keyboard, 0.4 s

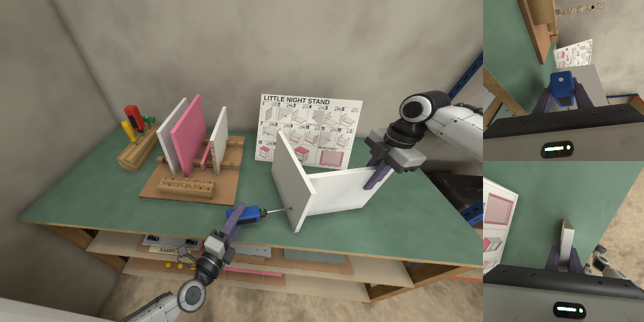R 394 435 358, 1 100 1, 15 1 -99, 15. L 1 527 313, 47 3 88, -1 -100 4, 42. Base. Head 6 43. Camera 586, 0 69 73, 100 0 0

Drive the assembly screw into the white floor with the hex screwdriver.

R> x15 L> x10
